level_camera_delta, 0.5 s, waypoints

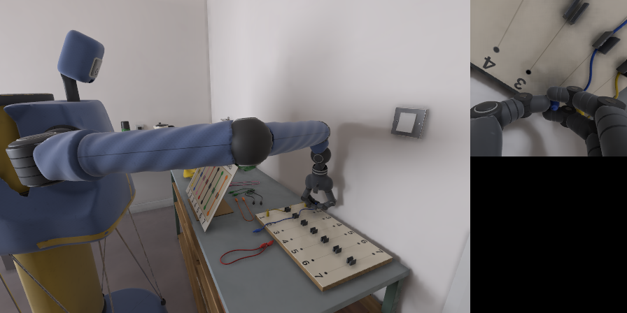R 364 514 884, 10 98 15, -84 0 54, 0, tips 0 -10 158, 15 7 160, -15 2 160. Base. Camera 566, 0 29 96, 100 1 0

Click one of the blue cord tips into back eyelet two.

R499516503483502499500t500501500i500500500m500499499 B500501500
